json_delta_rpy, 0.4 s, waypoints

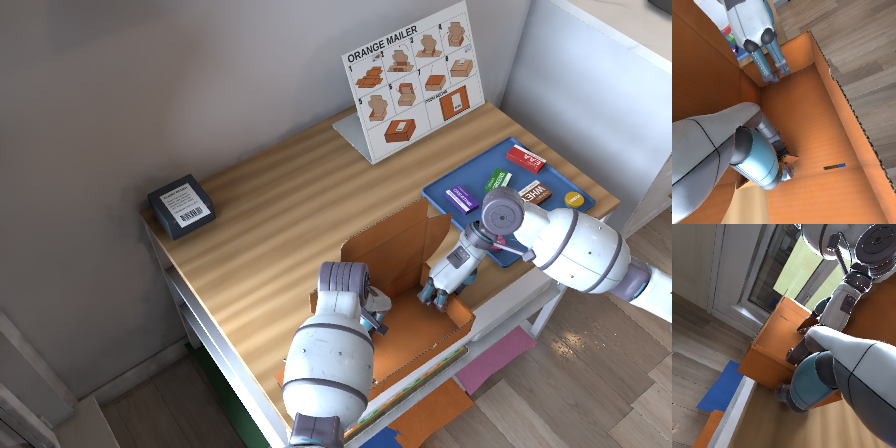R 673 -130 834, 2 0 -100, 9 100 1, 3, tips 22 46 151, 32 68 155, 6 71 151. L 716 73 821, -6 30 -95, -22 92 31, 0, tips 23 -41 153, 29 -60 153, 6 -59 151. Base. Camera 275 486 1996, 48 -37 -79, -60 -80 1

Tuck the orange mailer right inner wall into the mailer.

{"right": {"position": {"x": 4.5, "y": -1.1, "z": -3.1}, "rotation": {"roll": -0.5, "pitch": 0.7, "yaw": 3.5}, "grip": 0.00, "thumb": {"thumb_x": 3.8, "thumb_y": 28.7, "thumb_z": -12.0}, "index": {"index_x": -3.5, "index_y": -24.2, "index_z": -11.2}, "middle": {"middle_x": 0.1, "middle_y": -2.7, "middle_z": -1.0}}, "left": {"position": {"x": -5.1, "y": 4.9, "z": -2.2}, "rotation": {"roll": 2.0, "pitch": 1.0, "yaw": 2.4}, "thumb": {"thumb_x": 1.3, "thumb_y": -25.9, "thumb_z": -8.6}, "index": {"index_x": -0.7, "index_y": 12.2, "index_z": -5.5}, "middle": {"middle_x": 0.2, "middle_y": 1.1, "middle_z": -0.5}}}
